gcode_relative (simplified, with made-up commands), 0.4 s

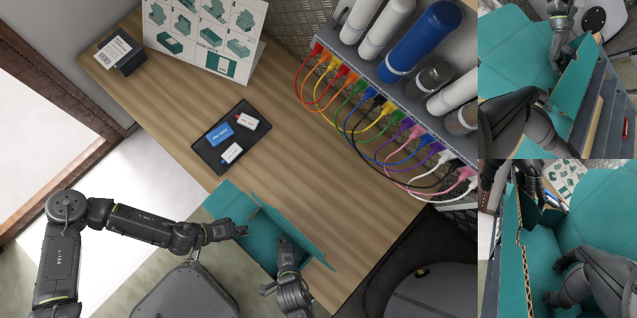R 537 -25 15, 5 0 -100, 72 69 4, 38, tips 12 14 104, 20 64 105, 6 64 105, -8 34 55, -18 33 50. L 465 130 28, 14 -9 -99, -81 56 -17, 81, tips 12 10 103, 19 -88 105, 5 -90 105, -8 -33 56, -18 -33 50. Base. Camera 492 118 1059, 16 15 -98, 70 -72 0

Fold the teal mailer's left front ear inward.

T1 G91 G1 X0.0 Y0.0 Z0.0 A0.0 B0.0 C0.0 S37.7
T1 M100 (thumb) 0.6 0.8 1.1
T2 G91 G1 X-3.9 Y-6.2 Z0.4 A-0.4 B-1.0 C1.8 S80.6
T2 M100 (index) 0.0 -1.2 -0.5
